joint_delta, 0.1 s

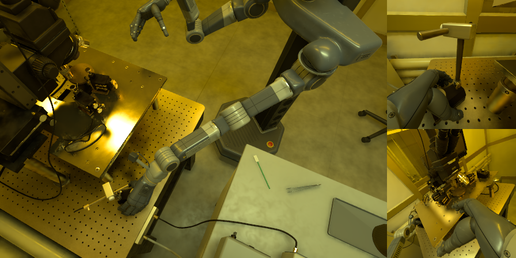R joints 19 63 -11 98 49 -95 64, 568 -115 1099, 19 84 -51, 97 -24 -4, 96, tips 15 -12 123, 21 106 124, 4 106 125, -13 107 122, -28 104 102. L joints 6 69 25 20 -34 -34 62, 828 343 802, 55 -27 -79, -52 -85 -8, 75, tips 15 -3 125, 21 -93 125, 4 -93 125, -11 -95 121, -28 -95 107. Torso joints 446. Camera 659 576 1665, -17 -43 -89, -94 34 2

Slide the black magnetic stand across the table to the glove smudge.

R499500499497499501499500 L502502499488498503506505t500504499i500499500m500499500r498501501l500500500
